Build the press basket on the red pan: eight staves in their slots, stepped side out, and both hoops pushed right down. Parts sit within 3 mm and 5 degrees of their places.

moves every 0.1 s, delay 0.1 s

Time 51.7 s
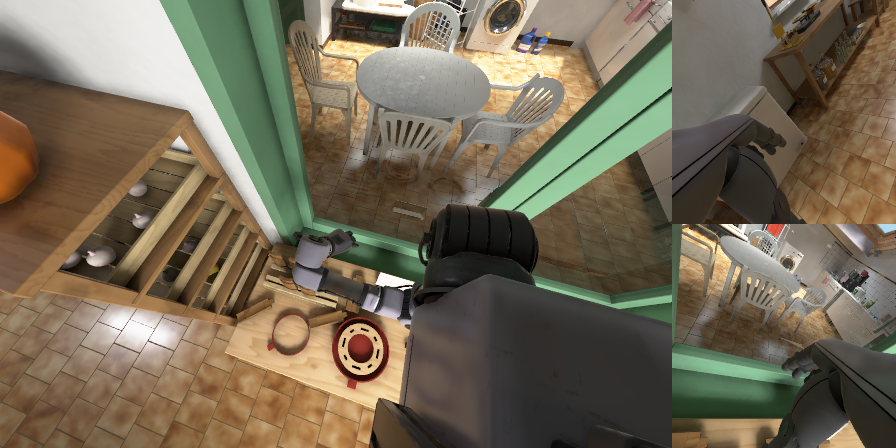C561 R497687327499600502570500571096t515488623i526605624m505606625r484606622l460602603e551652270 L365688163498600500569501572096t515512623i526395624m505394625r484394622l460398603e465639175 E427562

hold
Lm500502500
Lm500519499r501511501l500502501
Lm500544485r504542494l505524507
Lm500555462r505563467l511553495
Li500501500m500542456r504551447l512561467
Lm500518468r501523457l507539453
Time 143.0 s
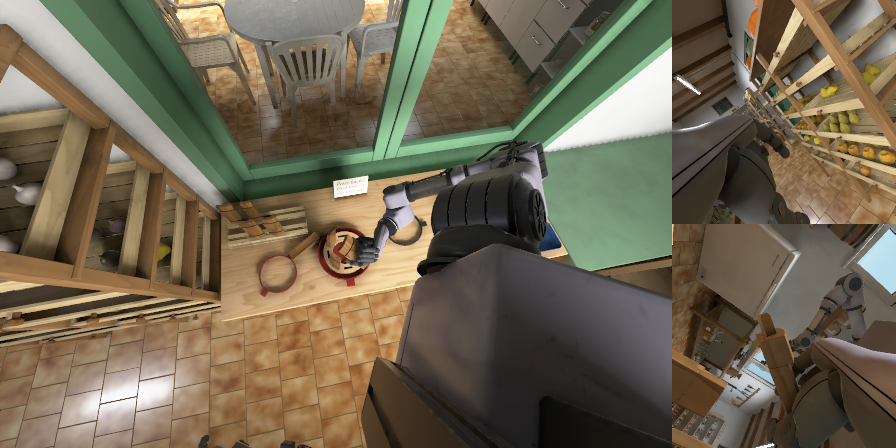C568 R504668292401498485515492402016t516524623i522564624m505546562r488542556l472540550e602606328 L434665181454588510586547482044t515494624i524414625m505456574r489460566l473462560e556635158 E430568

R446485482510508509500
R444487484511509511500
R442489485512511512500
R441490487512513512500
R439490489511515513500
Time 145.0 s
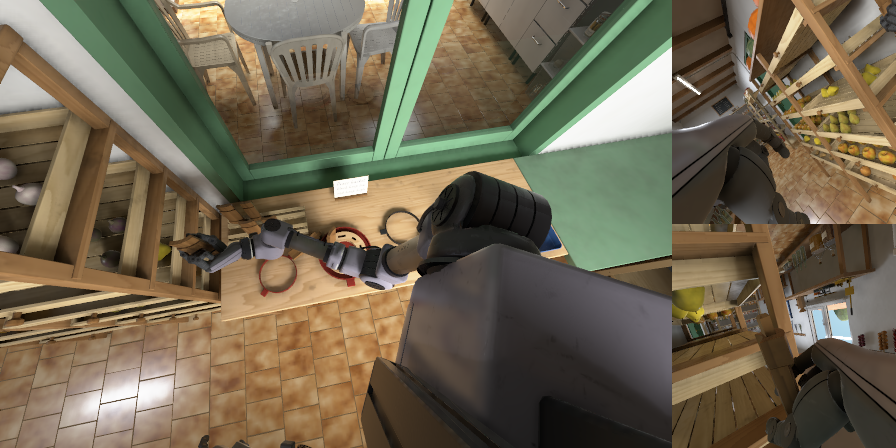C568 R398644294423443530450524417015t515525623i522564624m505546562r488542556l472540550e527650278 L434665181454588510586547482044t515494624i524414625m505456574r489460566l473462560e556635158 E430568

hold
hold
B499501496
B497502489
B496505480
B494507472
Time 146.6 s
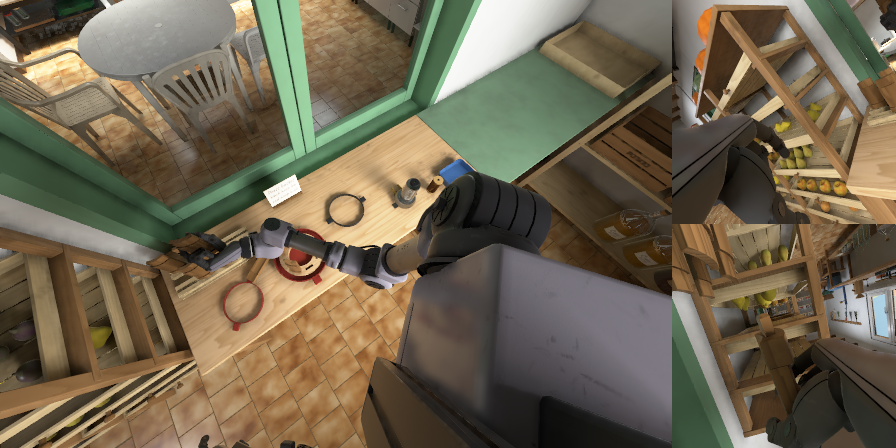C568 R402645300424443533447524418015t515525623i522564624m505546562r488542556l472540550e528651281 L434666186454588511586547479044t515494624i524414625m505456574r489460566l473462560e557636161 E430568

B483523419
B482523418
B482523417
B483522420
B483522420
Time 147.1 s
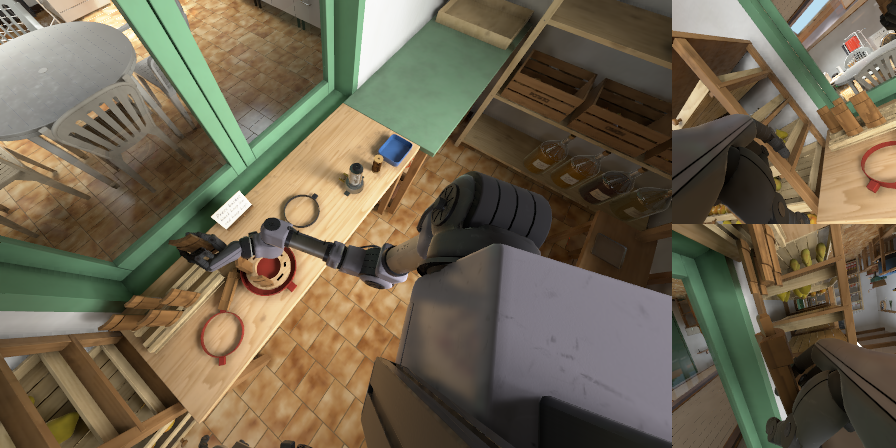C568 R402648300424444533447524419015t515525623i522564624m505546562r488542556l472540550e528653281 L434668186455588511586547478044t515494624i524414625m505456574r489460566l473462560e556639160 E430568

B483521422
Rt499508499i499489496 B484520427
B485519432
B486518435
B487517440
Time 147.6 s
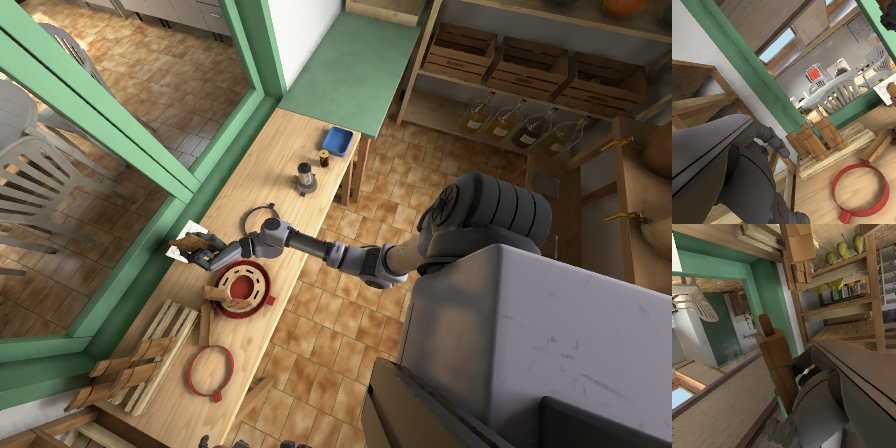C568 R403645296424443531449524418016t515524623i522564624m505546562r488542556l472540550e529651279 L436666183454588511586547480044t515494624i524414625m505456574r489460566l473462560e559637159 E430568

B488515446
B489512453
B491510460
B493508468
B495507475
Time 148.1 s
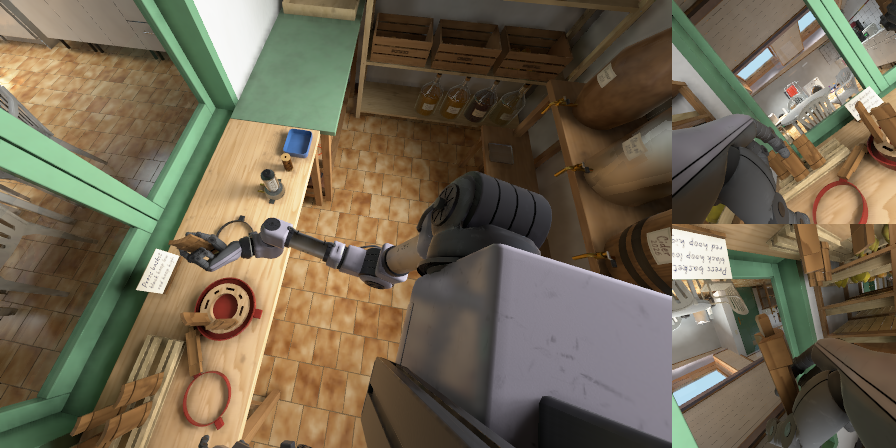C568 R400645296423443530450524417016t515524623i522564624m505546562r488542556l472540550e528651280 L436666183454588510586547481044t515494624i524414625m505456574r489460566l473462560e558637160 E430568

B496505483
B498502492
hold
hold
hold
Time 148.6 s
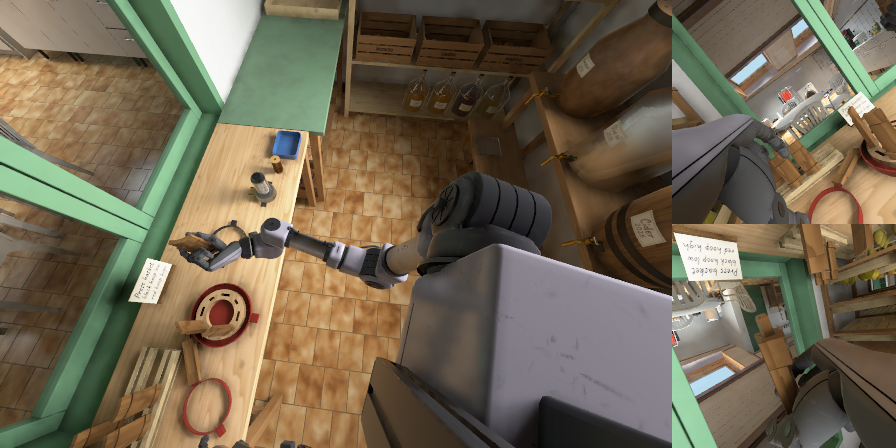C568 R401641291423443530450524417016t515524623i522564624m505546562r488542556l472540550e530647276 L437662179454588510586547482044t515494624i524414625m505456574r489460566l473462560e559632155 E430568

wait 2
E501500
E513499
E535497
E564495
E593493
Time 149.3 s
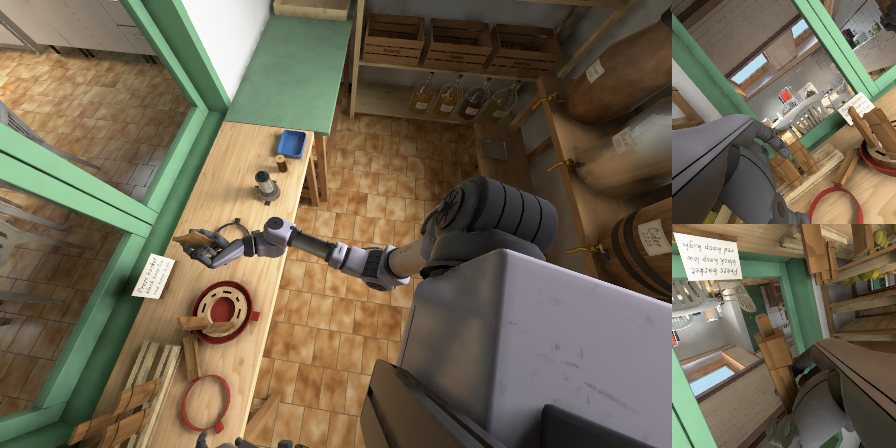C568 R403641294424443532448523418016t515524623i522564624m505546562r488542556l472540550e531647275 L436662180454588511586547479044t515494624i524414625m505456574r489460566l473462560e557632154 E432568

E619491
E641490
E656489
E663488
E664488
